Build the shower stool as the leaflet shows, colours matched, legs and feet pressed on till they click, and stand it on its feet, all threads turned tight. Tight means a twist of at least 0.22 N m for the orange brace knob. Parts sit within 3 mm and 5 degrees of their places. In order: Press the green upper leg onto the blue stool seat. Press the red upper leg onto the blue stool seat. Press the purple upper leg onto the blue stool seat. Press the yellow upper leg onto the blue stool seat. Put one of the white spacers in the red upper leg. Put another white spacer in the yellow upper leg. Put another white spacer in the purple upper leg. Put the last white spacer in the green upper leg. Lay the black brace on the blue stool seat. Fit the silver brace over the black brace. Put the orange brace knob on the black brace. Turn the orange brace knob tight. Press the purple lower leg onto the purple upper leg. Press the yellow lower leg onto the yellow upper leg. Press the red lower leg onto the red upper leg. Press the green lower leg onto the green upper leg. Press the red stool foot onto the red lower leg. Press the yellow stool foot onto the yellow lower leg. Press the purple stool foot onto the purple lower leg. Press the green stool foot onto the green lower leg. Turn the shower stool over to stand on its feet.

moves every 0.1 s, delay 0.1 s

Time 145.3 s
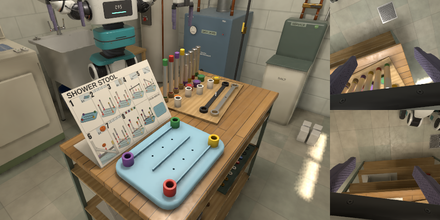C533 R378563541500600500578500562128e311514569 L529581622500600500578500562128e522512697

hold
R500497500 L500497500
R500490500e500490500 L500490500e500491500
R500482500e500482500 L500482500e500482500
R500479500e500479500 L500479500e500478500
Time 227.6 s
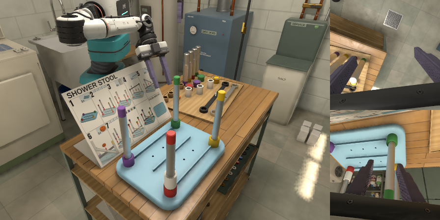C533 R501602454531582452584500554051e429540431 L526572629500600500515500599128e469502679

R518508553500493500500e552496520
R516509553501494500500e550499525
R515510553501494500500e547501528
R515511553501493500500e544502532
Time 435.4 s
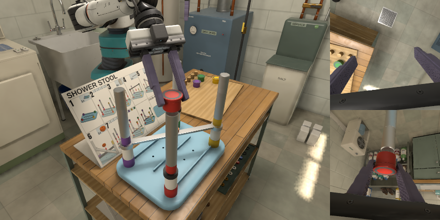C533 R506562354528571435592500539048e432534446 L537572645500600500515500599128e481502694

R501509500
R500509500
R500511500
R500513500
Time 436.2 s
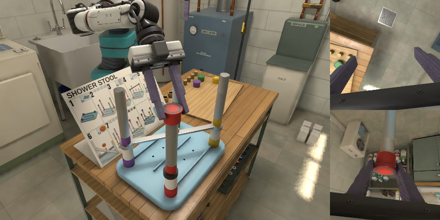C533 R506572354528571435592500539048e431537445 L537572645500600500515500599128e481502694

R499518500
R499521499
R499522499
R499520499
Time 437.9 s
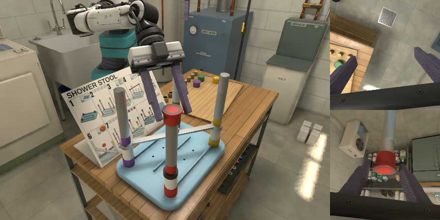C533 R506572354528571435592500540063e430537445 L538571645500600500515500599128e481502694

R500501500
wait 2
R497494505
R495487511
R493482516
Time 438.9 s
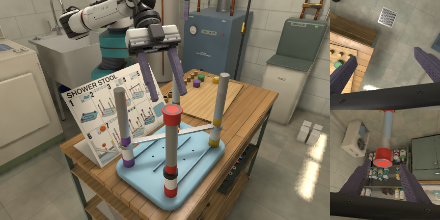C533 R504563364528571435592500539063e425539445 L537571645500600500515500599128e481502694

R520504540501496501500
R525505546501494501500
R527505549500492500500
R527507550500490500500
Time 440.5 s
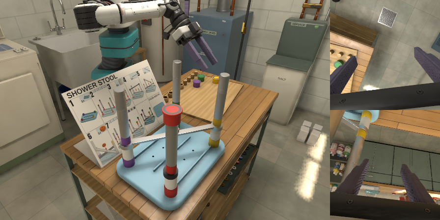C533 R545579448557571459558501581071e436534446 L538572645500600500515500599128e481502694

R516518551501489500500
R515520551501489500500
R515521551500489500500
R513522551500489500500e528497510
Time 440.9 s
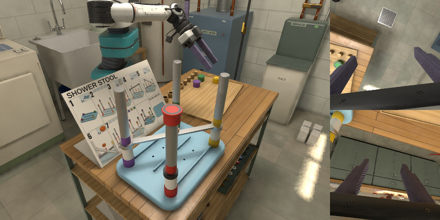C533 R552587471563571469544500590071e447530449 L538571645500600500515500599128e481502694

R513523550501489499500e528497512
R512524550501489500500
R511525550500489500500
R511525549500489500500
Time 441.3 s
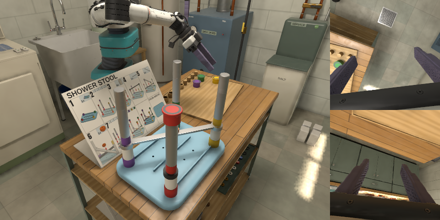C533 R558597493567571480529500596071e460530454 L537572645500600500515500599128e481502694

R511526549500489500500e530506518
R511526549501489500500e530509520
R511527548501489500500e528511520
R511528548500489499500e528512523
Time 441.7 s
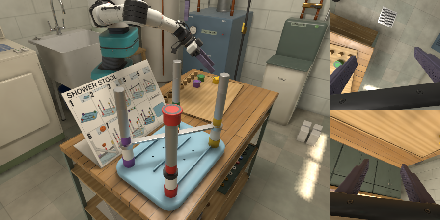C533 R563609515570571491513500599071e474533462 L538571645500600500515500599128e481502694

R510528548500489499500
R510528548500489500500
R511527548501489500500
R511528547501491500500e523518530
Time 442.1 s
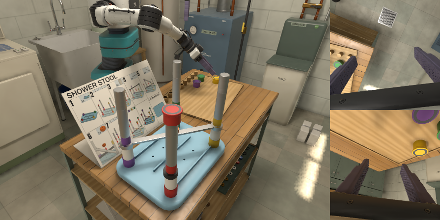C533 R568621536570571502497500600071e486540473 L537571645500600500515500599128e481502694

R511528546500492500500e521518534 Le501500500
R511527542500494500500e518521534
R511524536e514519531
R509517524500498499500
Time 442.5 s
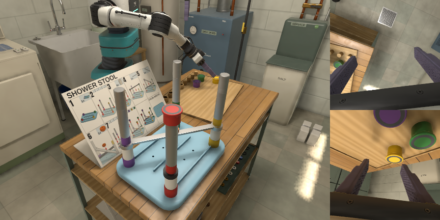C533 R573634555570571510486500599071e495549488 L538571645500600500515500599128e481501695

R507511512
R504505504
hold
hold
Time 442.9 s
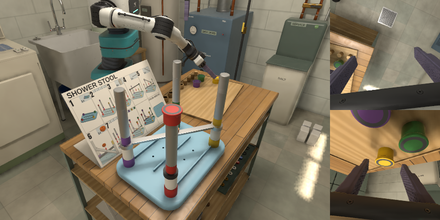C533 R575638560570571510485500599071e498553495 L537571645500600500515500599128e481502694

R505505500
R511510501
R514514502
R516515502501501500500
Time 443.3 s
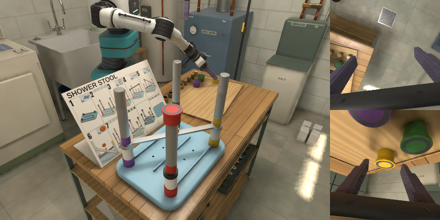C533 R579641561570571510485500599071e499555497 L537572645500600500515500599128e481502694

R514514502
R511511501500500500500
R506506501
R502502500
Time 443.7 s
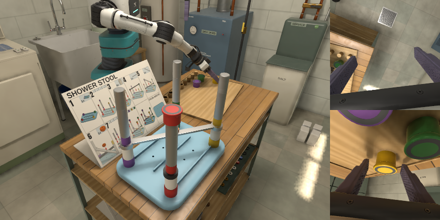C533 R584647561570571510486500599071e499560501 L538572645500600500515500599128e481502694

R500500500
R499500500500500500460
R499500500500500500460
R500500500500500500460
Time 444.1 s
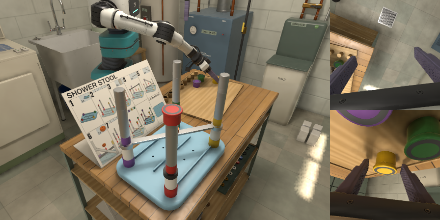C533 R584647562570571510486500599071e499560502 L537572645500600500515500599128e481502694

hold
R500500500500500500460
R500500499500500500490
R500500500500500500490
R500500500500500500490
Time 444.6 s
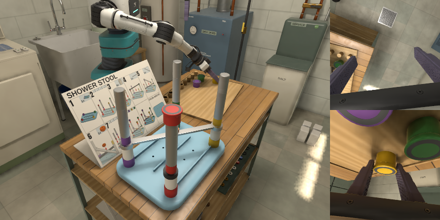C533 R584647561570571510486500599048e499560502 L537572645500600500515500599128e481502694

hold
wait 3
R500493500e501492499
R499486498e502486497
R497480491
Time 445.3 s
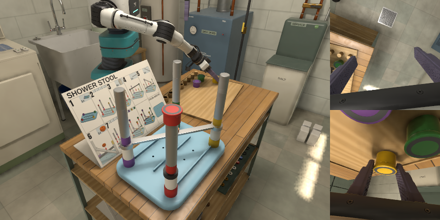C533 R584645561570571511486500599048e499559502 L538571645500600500515500599128e481502694

R492477484
R488471475
R486466468
R485464464e483469463 Le501500500
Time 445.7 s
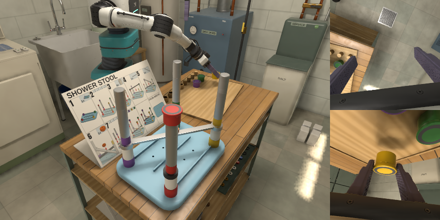C533 R580633553570571511485500599048e497551493 L538572645500600500515500599128e481502695

R486464463
R487464463
R488464462
R490464462e473473473
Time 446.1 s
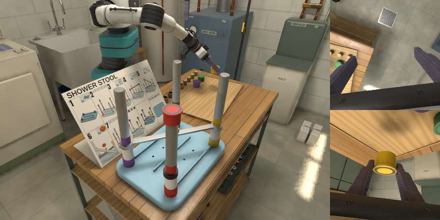C533 R574617537570571511485499599048e488539476 L538572645500600500515500599128e481502695

R491464462e471472476
R493463462e469476477
R495463461
R496464460
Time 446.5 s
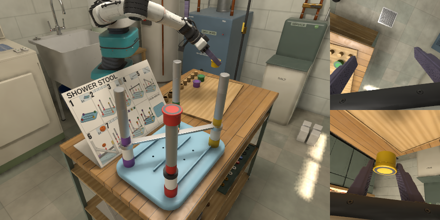C533 R570601520570571511485500599048e475528464 L538571645500600500515500599128e481502695

R497464460e468496480
R497465459e470501482
R497467458e471500485
R498469457e474500488
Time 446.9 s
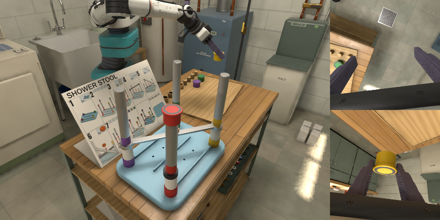C533 R568586502570571511486499599048e461525456 L538571645500600500515500599128e481502695

R497471456e476501490
R496473454
R495475453
R495477452
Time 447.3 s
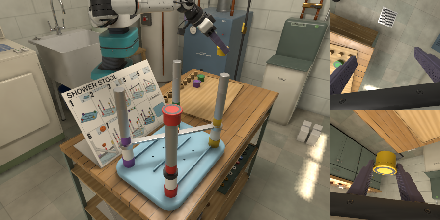C533 R566573483570571511485499599048e449525451 L537572645500600500515500599128e481502695

R494480451
R493484450
R491486449e489502497
R490488449
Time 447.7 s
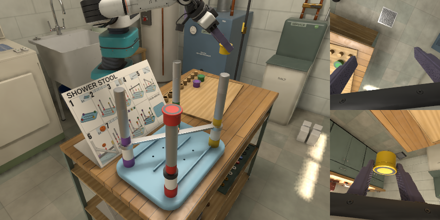C533 R563565461570571511485499599048e443529448 L537572645500600500515500599128e481502695

R490489449
R489493448
R489494448
R488495448
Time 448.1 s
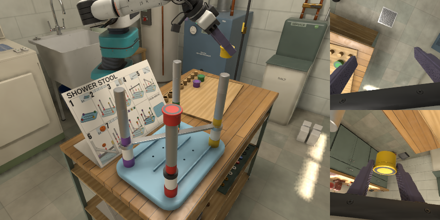C533 R558561438570571511485499599048e440530447 L538572645500600500515500599128e481502695

R488497449e508496502
R489499454
R491500460
R493504473
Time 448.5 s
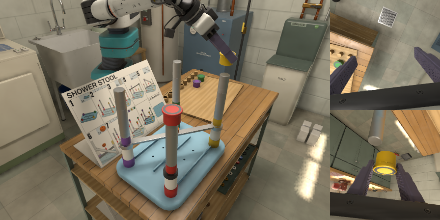C533 R553559417570571511485499599048e443529448 L537571645500600500515500599128e481502695

R496505485
R499503493
hold
hold
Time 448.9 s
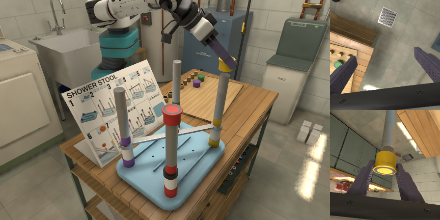C533 R552561411570571510486500599048e446530449 L537572645500600500515500599128e481502695

hold
R500503501
R500507502
R501508501
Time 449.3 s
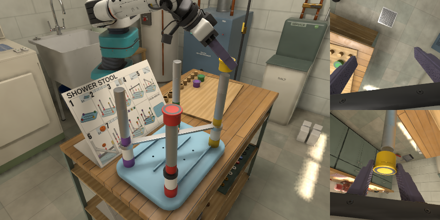C533 R552562412570571510486500599048e446530449 L537572645500600500515500599128e481502695

R501508501
R500508501
R500509500
R500511499
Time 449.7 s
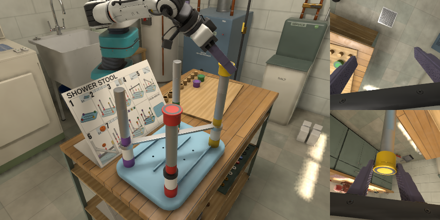C533 R552566412570571510486500599048e445532448 L538572645500600500515500599128e481502695

R500513500
R500512500
R500511500
R500512500
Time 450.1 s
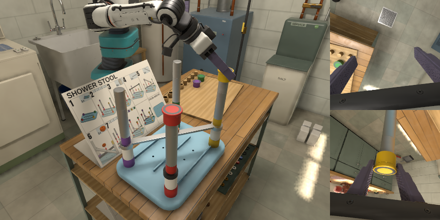C533 R552571412570571510486500599048e444534448 L537572645500600500515500599128e481502695

R500513500
R499517500
R499521499
R499521499
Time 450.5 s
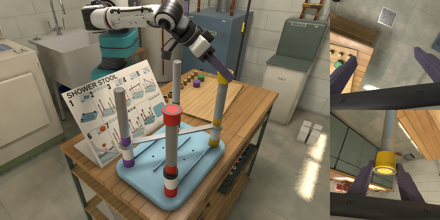C533 R552572412572569510486500599048e443535447 L537571645500600500515500599128e481502695

R499520499
R499514499e504496501
R499507500
R499503500
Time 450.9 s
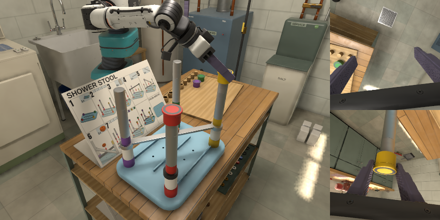C533 R552572412572569510486500599048e442535447 L537572645500600500515500599128e481502695

R499500500
R500499500
hold
hold
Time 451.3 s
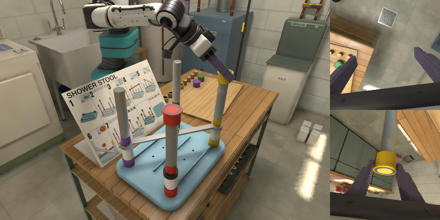C533 R552572412570571510486500599048e443534447 L538572645500600500515500599128e481502695

R499499501501500500515
hold
hold
hold
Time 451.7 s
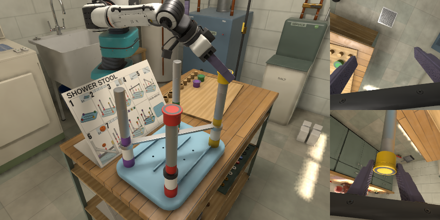C533 R552572412570570510486500599049e443534447 L538571645500600500515500599128e481502695

hold
hold
R500500499
R496496499
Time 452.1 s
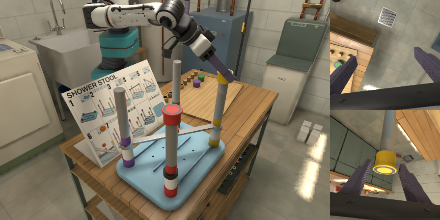C533 R552572412570571510486499599063e443534447 L538571645500600500515500599128e481502695

R491492499
R486486498
R484483497
R487486498
